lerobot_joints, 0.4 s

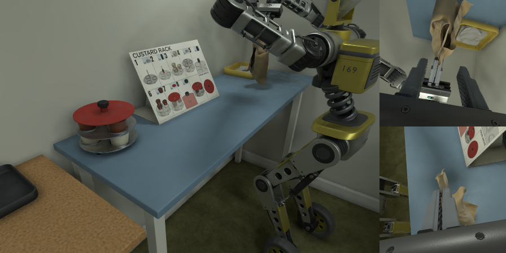R joints 101 43 -70 96 -49 82 -38, 403 -63 323, -12 69 -71, 98 18 0, 2. L joints 134 51 -96 104 -39 67 -22, 378 75 384, 13 -70 -71, 98 18 0, 44. Torso joints 350. Base. Camera -348 1077 463, 66 -59 -46, -66 -75 0
{"right_j1.pos": 101.5, "right_j2.pos": 42.9, "right_j3.pos": -69.5, "right_j4.pos": 95.6, "right_j5.pos": -48.6, "right_j6.pos": 82.1, "right_j7.pos": -37.9, "right_grip.pos": 2, "left_j1.pos": 134.1, "left_j2.pos": 50.7, "left_j3.pos": -96.2, "left_j4.pos": 104.5, "left_j5.pos": -38.7, "left_j6.pos": 67.2, "left_j7.pos": -21.9, "left_grip.pos": 40, "t1.pos": 350.5, "forward.pos": 0.0, "left.pos": 0.0, "turn_left.pos": 0.0}

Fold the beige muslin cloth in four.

{"right_j1.pos": 101.5, "right_j2.pos": 42.9, "right_j3.pos": -69.5, "right_j4.pos": 95.6, "right_j5.pos": -48.6, "right_j6.pos": 82.1, "right_j7.pos": -37.9, "right_grip.pos": 1, "left_j1.pos": 132.8, "left_j2.pos": 48.7, "left_j3.pos": -96.9, "left_j4.pos": 105.5, "left_j5.pos": -40.4, "left_j6.pos": 63.8, "left_j7.pos": -20.5, "left_grip.pos": 35, "t1.pos": 350.5, "forward.pos": 0.2, "left.pos": 0.0, "turn_left.pos": 0.0}
